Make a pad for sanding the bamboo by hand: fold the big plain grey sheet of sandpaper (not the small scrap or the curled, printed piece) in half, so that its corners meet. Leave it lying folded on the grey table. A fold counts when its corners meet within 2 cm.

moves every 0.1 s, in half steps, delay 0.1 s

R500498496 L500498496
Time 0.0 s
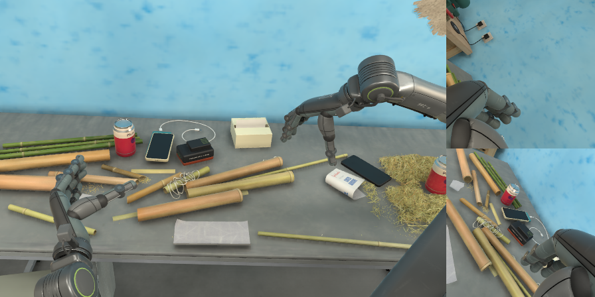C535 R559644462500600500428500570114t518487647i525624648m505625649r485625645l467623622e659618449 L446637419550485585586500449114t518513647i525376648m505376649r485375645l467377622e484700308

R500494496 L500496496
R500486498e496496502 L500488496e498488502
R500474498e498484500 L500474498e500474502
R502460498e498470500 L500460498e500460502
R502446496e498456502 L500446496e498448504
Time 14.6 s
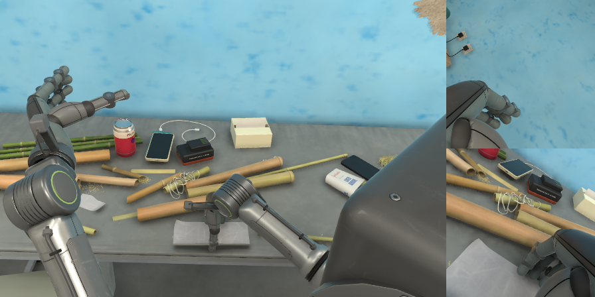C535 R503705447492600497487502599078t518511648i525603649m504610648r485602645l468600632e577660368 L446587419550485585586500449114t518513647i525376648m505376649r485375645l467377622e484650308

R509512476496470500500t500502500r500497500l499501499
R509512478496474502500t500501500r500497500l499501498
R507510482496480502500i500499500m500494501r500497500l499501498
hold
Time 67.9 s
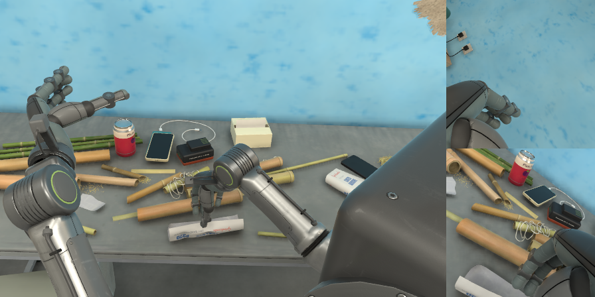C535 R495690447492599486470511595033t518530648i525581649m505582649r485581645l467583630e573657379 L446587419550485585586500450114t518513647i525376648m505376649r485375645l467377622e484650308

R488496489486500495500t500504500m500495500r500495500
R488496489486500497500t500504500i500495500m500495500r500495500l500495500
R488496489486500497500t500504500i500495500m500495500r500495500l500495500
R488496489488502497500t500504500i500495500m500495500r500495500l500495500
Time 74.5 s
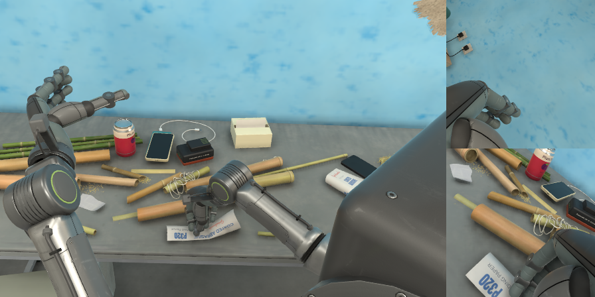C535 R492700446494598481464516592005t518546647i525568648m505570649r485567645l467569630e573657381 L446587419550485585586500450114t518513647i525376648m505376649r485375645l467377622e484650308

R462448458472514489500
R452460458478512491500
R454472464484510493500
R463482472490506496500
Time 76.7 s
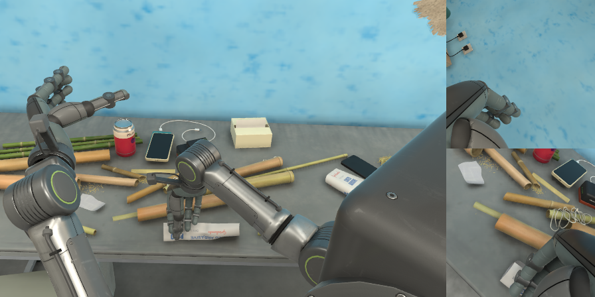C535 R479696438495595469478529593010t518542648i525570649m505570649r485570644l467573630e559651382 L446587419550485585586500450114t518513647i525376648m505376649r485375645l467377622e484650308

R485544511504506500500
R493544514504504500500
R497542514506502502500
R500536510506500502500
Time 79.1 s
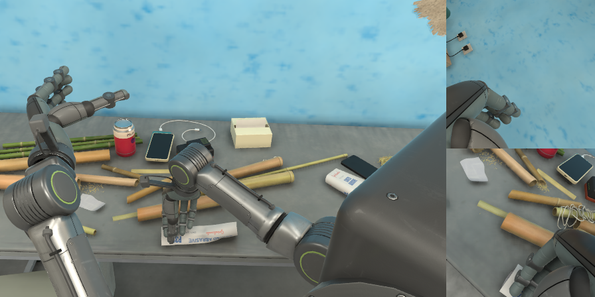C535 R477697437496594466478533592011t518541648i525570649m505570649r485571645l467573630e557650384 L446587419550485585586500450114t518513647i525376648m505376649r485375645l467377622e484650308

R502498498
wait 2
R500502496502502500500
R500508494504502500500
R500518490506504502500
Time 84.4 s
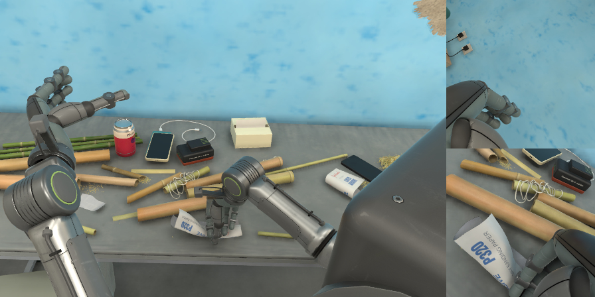C535 R504705446493596475478524595011t518541648i525570649m505569648r485572645l467574630e581659381 L446587419550485585586500450114t518513647i525376648m505376649r485375645l467377622e484650308

R504496494504500502500t500497500i501514501m499515504r500508501l500503500
R506492494506500502500l500502500
R506486494506500502500t500495500i501512501m500515503r500508500l500506500
R506482496506500502500t500497500i500506500m500510502r500504500l500502500
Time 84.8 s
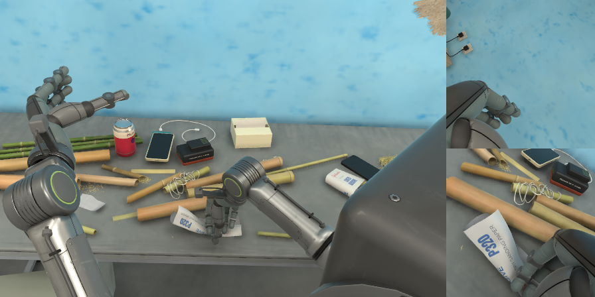C535 R505704445493597477478521595023t518538648i526581650m505578650r485579646l467576630e581660378 L446588419550485585586500449114t518513647i525376648m505376649r485375645l467377622e484650308

R504478498506500502500t500495500i500505500m500510501r500506499l500505500
R504476498506500502500t500497500i499495499m500504499r500501499l500502500
R504476498506500502500t500494500i499496499m500498498r500501499l500506500
R504476500506500500500i499495499m500494497r500498500l500504500
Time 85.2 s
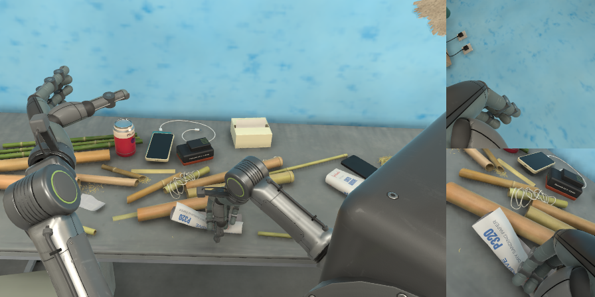C535 R505701445492598481478517596034t518533648i525583650m505588651r485584645l467581630e582660377 L446587419550485585586500449114t518513647i525376648m505376649r485375645l467377622e484650308

R506476502508500500500t500493500i500502499m500497498r500502500l500506500
R508478502508502500500t500497500i500501500m500498499r500501500l500502500
R512478503506502502500t500495500i500504500m500503500r500504500l500505500
R516478503506504502500t500498500i500502500m500501500r500502500l500502500
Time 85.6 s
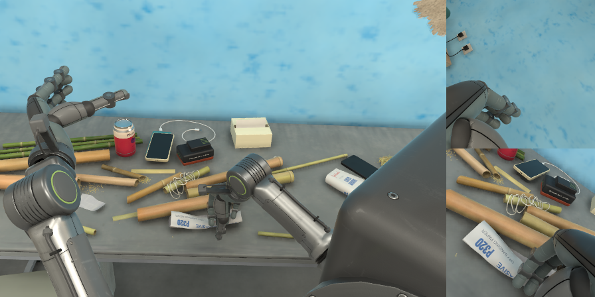C535 R506698446491598484478514597038t518528648i525584649m505584649r485585645l467586630e582660375 L446587419550485585586500449114t518513647i525376648m505376649r485375645l467377622e484650308

R518480505506504502500t500495500i500505500m500505500r500505500l500505500
R520480505506504500500t500499500i500501500m500501500r500501500l500501500
R520480505506504500500t500496500i500504500m500504500r500504500l500504500
R522480503504504500500t500499500i500501500m500501500r500501500l500501500
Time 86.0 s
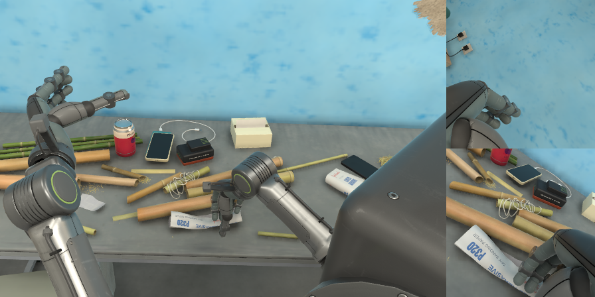C535 R509694447490599488481510598046t517524648i525587649m505588649r485588645l467590630e584661375 L446587419550485585586500449114t518513647i525376648m505376649r485375645l467377622e484650308

R520482503504504500500t500496500i500505500m500504500r500504500l500505500
R518484503504504500500t501499500i500501500m500501500r500501500l500501500
R514486503t501496500i500504500m500504500r500504500l500504500
R510490502t500493500i500506500m500506500r500506500l500506500
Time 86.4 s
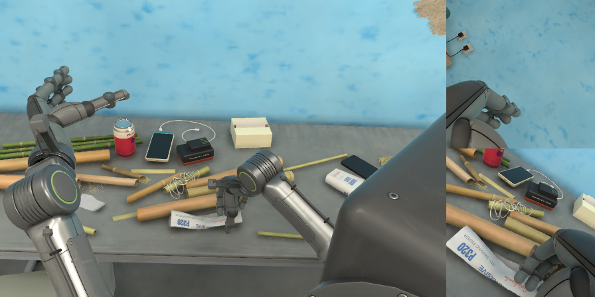C535 R512692448490599490483508598052t518521648i525591649m504591649r485592645l467594630e586661374 L446587419550485585586500449114t518513647i525376648m505376649r485375645l467377622e484650308

R506494500502500500500r500506500
hold
hold
hold
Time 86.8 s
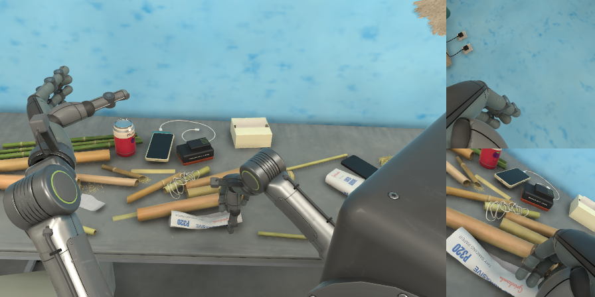C535 R513691448490599491483507598064t517515648i525597649m504597649r485597645l467600630e586661374 L446587419550485585586500449114t518513647i525376648m505376649r485375645l467377622e484650308

R500498500i500501500m500501500r500501500l500501500
R498500502
R496504506502500502500t501497500i500503500m500503500r500503500l500503500
R494508510504498502500t500499500i500501500m500501500r500501500l500501500
R489512514t500496500i500504500m500504500r500504500l500503500
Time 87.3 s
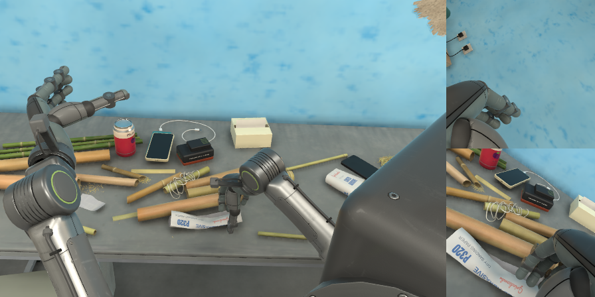C535 R512692449489599491482507598068t518513648i525599649m504599649r485599645l467602630e586661375 L446587419550485585586500450114t518513647i525376648m505376649r485375645l467377622e484650308

R487514515504496500500t500499500i500501500m500501500r500501500l501500500
R485514517504496500500t500496500i500504500m500504500r500504500l501502500
R485516517506494500500t500499500i500501500m500501500r500501500
R487520517t500496500i500504500m500504500r500504500l500503499
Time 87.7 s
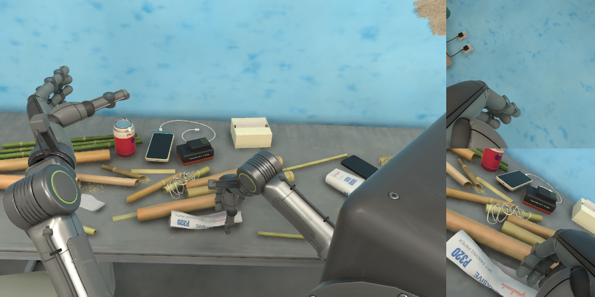C535 R510694452489599493480505598073t518510648i525601649m504601649r485602645l468604630e586661376 L446587419550485585586500450114t518513647i525376648m505376649r485375645l467377622e484650308

R489524516504496502500t500499500i500501500m500501500r500501500l500501500
R491530514t500496500i500504500m500504500r500504500l500503499
R494536510t500499500i500501500m500501500r500501500l500501500
R496540506t500496500i500504500m500504500r500504500l500503499
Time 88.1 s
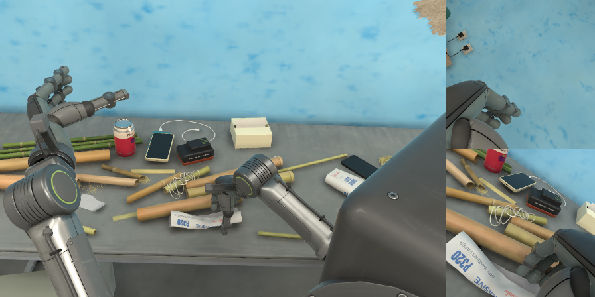C535 R508700455489599494478503598080t518507648i525605649m504605649r485605645l468605630e586661378 L446587419550485585586500450114t518513647i525376648m505376649r485375645l467377622e484650308

R498540502500498500500t500496500i500503500m500503500l499505498
R500536500
R502528498t500499500i500500501m501500500l500501500
R504518490498500500500i500501500m501500500l499503499
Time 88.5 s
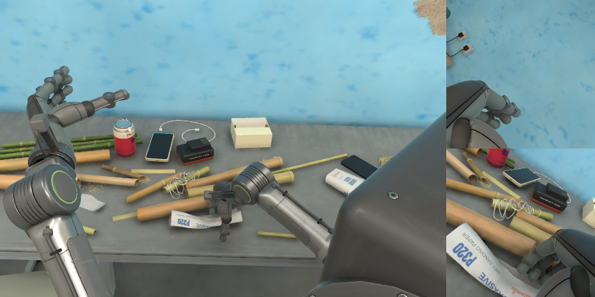C535 R507705456489599494477503597085t518504648i525608649m504607649r485608645l468607630e586661378 L446587419550485585586500450114t518513647i525376648m505376649r485375645l467377622e484650308

R507516480i500499500l499503499
R507514468l500501500
R510514458t500501500m500498501r500499500l500499500
R512512452494498498500t500504500m500497501r500497500l500497501
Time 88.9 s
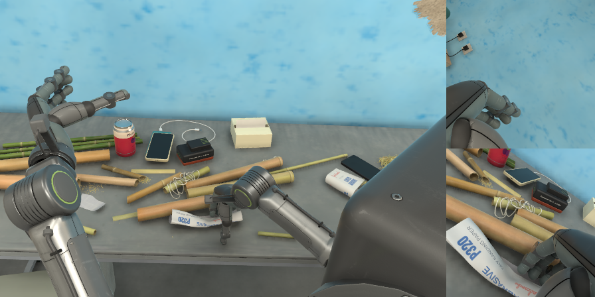C535 R508705453489599496477501597087t517504648i525607649m505612648r485608645l467609629e586661374 L446587419550485585586500449114t518513647i525376648m505376649r485375645l467377622e484650308

R514512453t501508500i500497500m499495501r500495500l500497501
R514512459492498498500m499494501
R511512468t500498500i500499500m499495501r500502500l500504499
Ri500501500m499494501
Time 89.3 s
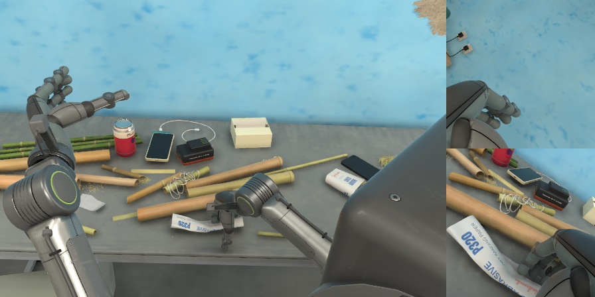C535 R509705448489599496476501597080t518511648i525605649m505613648r485604645l468605630e587662368 L446587419550485585586500449114t518513647i525376648m505376649r485375645l467377622e484650308

R505512486492500500500m500493502
R504512490i500501500m500492502
Rt500499500m500491502
Rm500489502
Rm500488501
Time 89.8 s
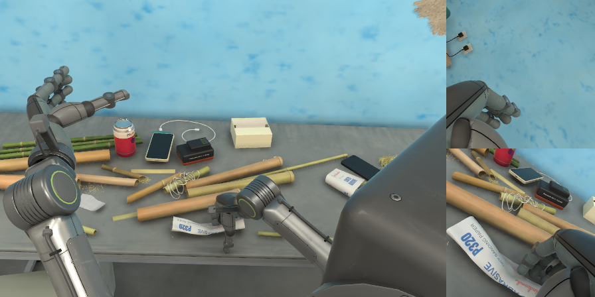C535 R510705447489599496476501597085t518506648i525606649m505612649r485607645l467609629e587662367 L446587419550485585586500449114t518513647i525376648m505376649r485375645l467377622e484650308

Rm500487501
Rm500488501
Rm499490501
hold
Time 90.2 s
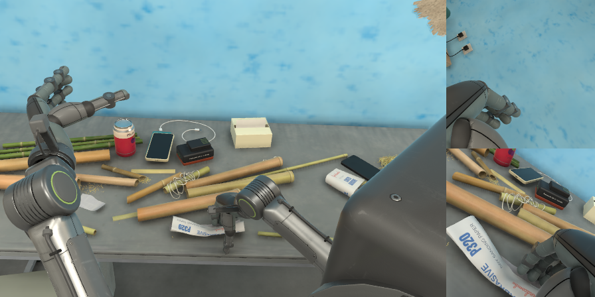C535 R509705447489599496476501597082t518506648i525606649m505605649r485607645l467609629e587662367 L446587419550485585586500449114t518513647i525376648m505376649r485375645l467377622e484650308

Rm499493501
Rm500495501
Rt500501500i500499500m500495501r500499500
hold
Ri500500499l500498501
R504514494t500502500i500499500m500498501r500497500l500497501
R504514496t500501500r501500500l500498501
R504514498t500501500i500498500m500499500r500497500l500497500
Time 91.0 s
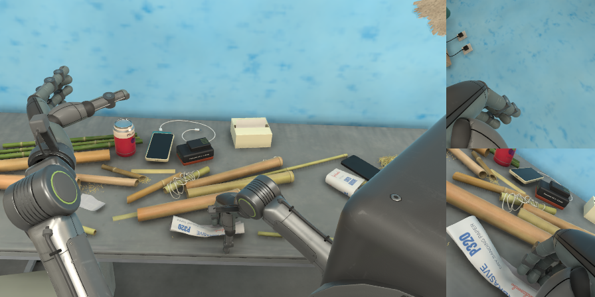C535 R509705447489599495476502597079t518507648i525605649m505603649r485605645l468605630e587662368 L446587419550485585586500449114t518513647i525376648m505376649r485375645l467377622e484650308

R502514500t500505500i500496500m500498500r500494500l500496500
R502514502492500498500t500507500i500495500r500493500l500495500
R502512502t500508500i500496500m500498501r500494500l500496500
R502512502492500500500t500506500i500496500m500497502r500495500l500496500
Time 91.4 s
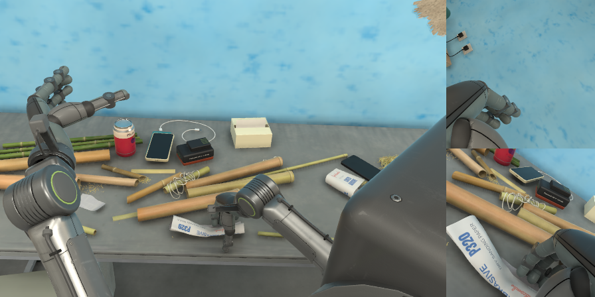C535 R509706448489599495476503597071t518512648i525600649m505601647r485599645l468600630e587662369 L446587419550485585586500450114t518513647i525376648m505376649r485375645l467377622e484650308

R502512502t500505500i500496500m500497502r500495500l500496500
R502512502t500504500i500496500m499497502r500495500l499497500
R502512502t500504500i500496500m499497502r500496500l499497500
R502512502492500498500t500504500i500496500m500497502r500496500l500497500
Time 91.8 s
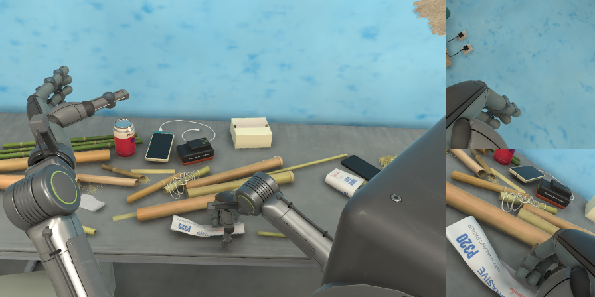C535 R509706449489599494476503597060t518518648i525596649m505596647r485594645l467596630e587662371 L446587419550485585586500449114t518513647i525376648m505376649r485375645l467377622e484650308

R502512504t500504500i500496500m500497502r500496500l500497500
R502512504t500503500i500497500m500497502r500496500l500496500
R502512502t500504500i500496500m500497502r500496500l500496500
R502512502m500498502r500497500l500496500
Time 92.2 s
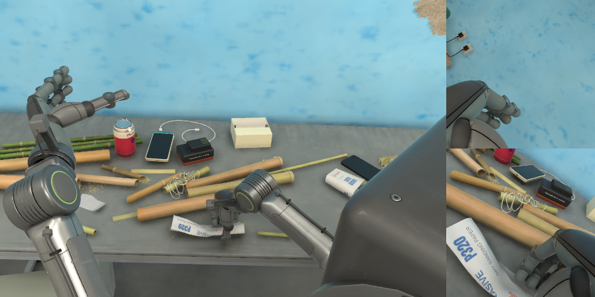C535 R509706450490599493476505597050t518523648i525591649m505591647r485588645l467591630e587661374 L446587419550485585586500450114t518513647i525376648m505376649r485375645l467377622e484650308

R502512502494502500500t500504500i500496500m500498502r500497500l500497500
R502512502492502500500i500497500m500498502r500497500l500497500
R502510502t500504499i500497499m500498501r500497500l500497500
R502510502488500497500i500497500m500498502r500497500l500497500
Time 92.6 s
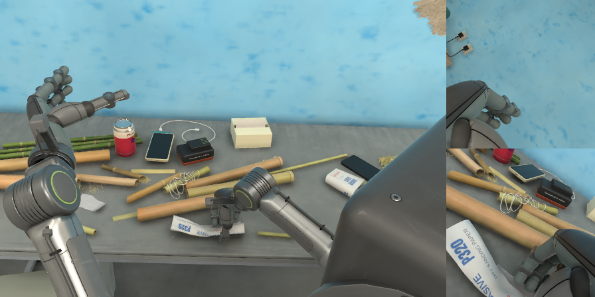C535 R508706451490599492476506597043t518526648i525587649m505587647r485585645l467587630e586661376 L446587419550485585586500450114t518513647i525376648m505376649r485375645l467377622e484650308

R502510504486500497500t500504500i500497500r500497500l500497500
R502508506480500495500t500502500
R502508506476500495500t500503500i500498500m499499502r500498500l500498500
R502508506472500495500t500503500i500498500m499499502r500498500l500497500
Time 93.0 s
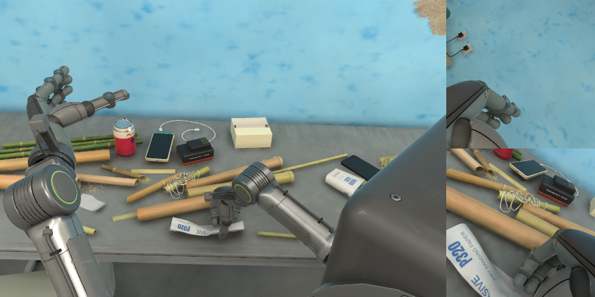C535 R508705453492598484476513596035t518530647i525583649m505583647r485581644l467584630e586660381 L446587419550485585586500450114t518513647i525376648m505376649r485375645l467377622e484650308

R502508508470500493500i500498500r500498500
R502508506470500493500t500503499i500498500m500500501r500498500l500497500
R502508504472500493500t500503499i500498500m500500501r500498500l500497500
R502508502478500495500t500503499r500498500
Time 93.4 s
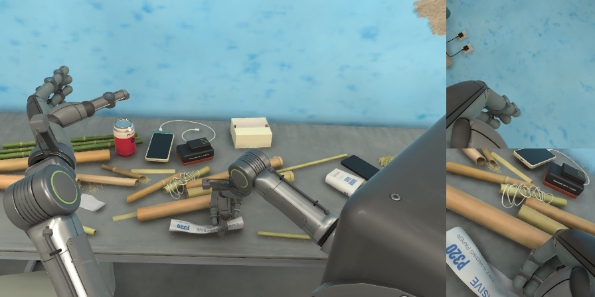C535 R508705454494596473477525594028t518533647i525579648m505579647r485578644l467581630e584657391 L446587419550485585586500450114t518513647i525376648m505376649r485375645l467377622e484650308

R504508500482500495500t500502500m500501502
R504508498
Rt500502500i500501501m500502502r500499501l500499500
Rt500502500i500500501m500502502l500498500
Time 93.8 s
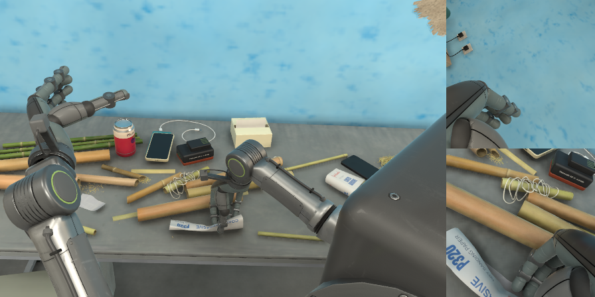C535 R508705455496594465477533592024t518535647i525577648m505577647r485576644l467579630e583655396 L446587419550485585586500450114t518513647i525376648m505376649r485375645l467377622e484650308

Rr500499500
Rt500503500m500501502r500499500
Ri500499500m500501501r500498500l501498500
Rt500502500
